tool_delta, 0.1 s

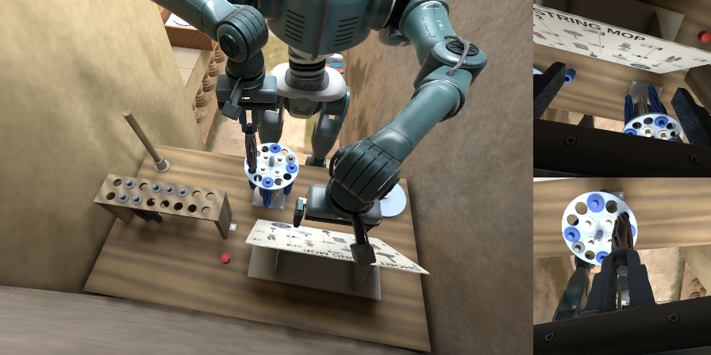R -32 429 372, 0 100 1, -100 0 1, 12. L 128 468 153, 1 100 0, -99 1 14, 110. Base. Camera 841, 1 87 49, 100 -2 0

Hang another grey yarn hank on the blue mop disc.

R499502528500500500488 L500500500 B500500500
